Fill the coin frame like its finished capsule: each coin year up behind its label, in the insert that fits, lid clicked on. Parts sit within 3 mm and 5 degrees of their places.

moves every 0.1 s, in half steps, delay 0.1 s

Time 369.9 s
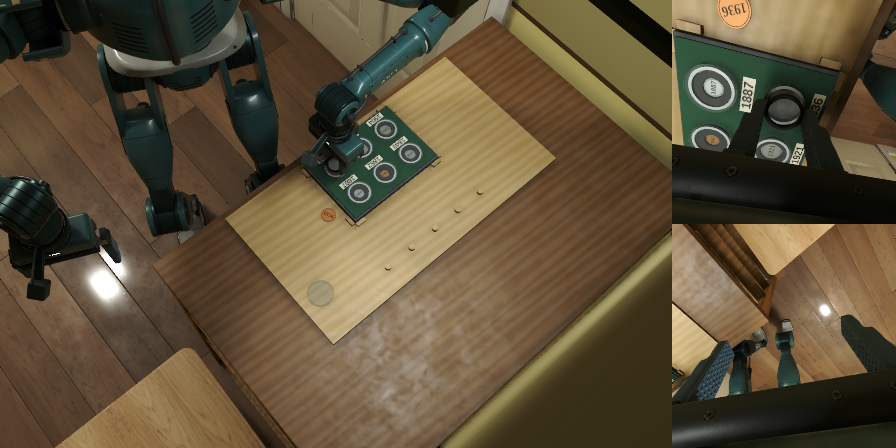C566 R404763345500600500404500472110e342727384 L503822424500600500434500576037e554764479

L497516497485500516500
L499516499486500514500
L500510500490500510500
L503504503497500506500
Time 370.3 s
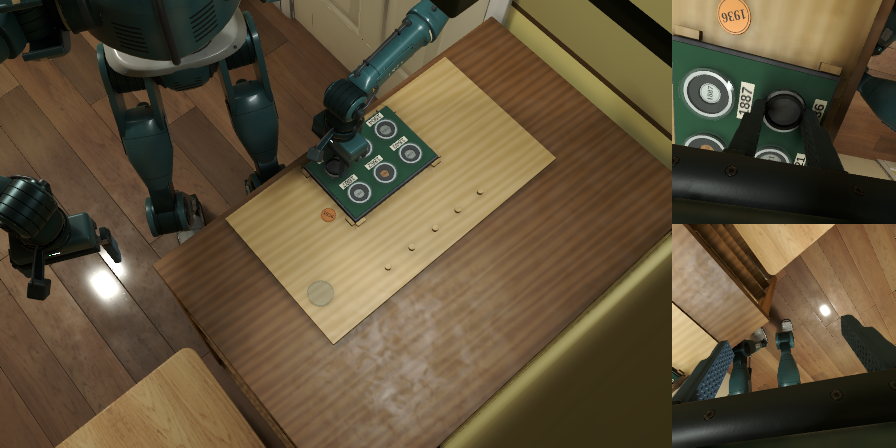C566 R404763345500600500404500472110e342727384 L503825424492599492434501575037e555762485

L503502503501500499500
L503504500511500489500
L500504500517500480500
L499502499513500484500
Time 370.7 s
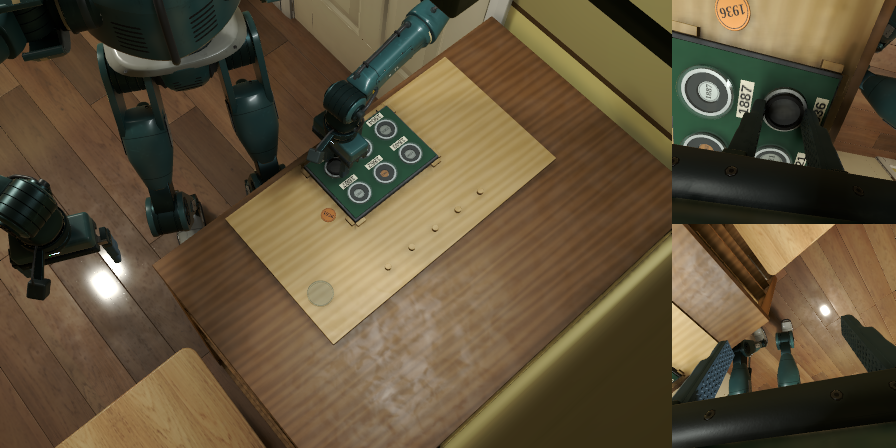C566 R404763345500600500404500472110e342727384 L503826424495600496434500576037e555762484

hold
hold
hold
L500500500500500500510
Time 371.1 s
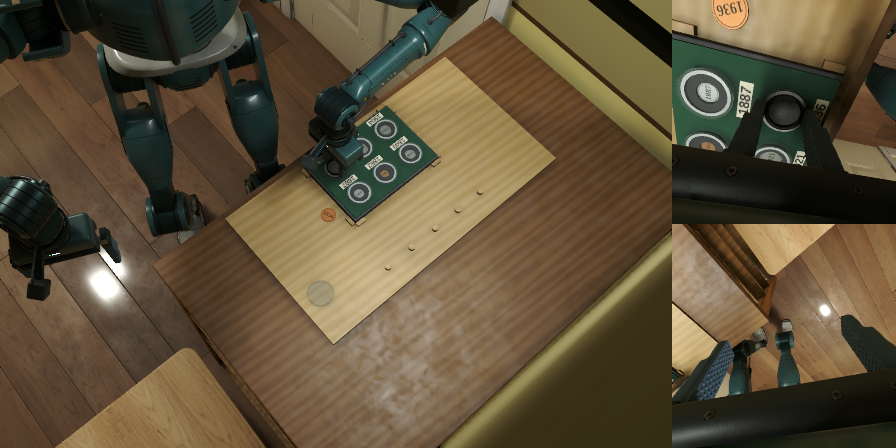C566 R404763345500600500404500472110e342727384 L503826424500600500434500576037e553765479

L500500500500500500506
hold
hold
hold
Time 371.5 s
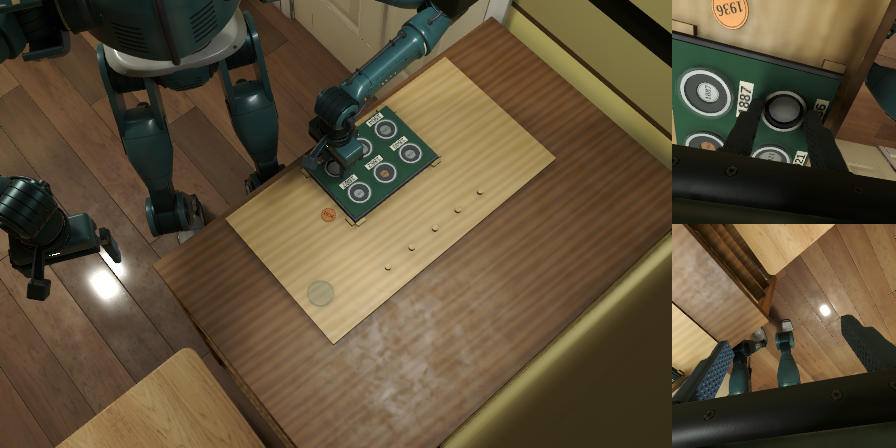C566 R404763345500600500404500472110e342727384 L503826424500600500434500576043e553765479

hold
L500490500
L500480497
L497472477e500492477
L491472455500500500497
L487480425
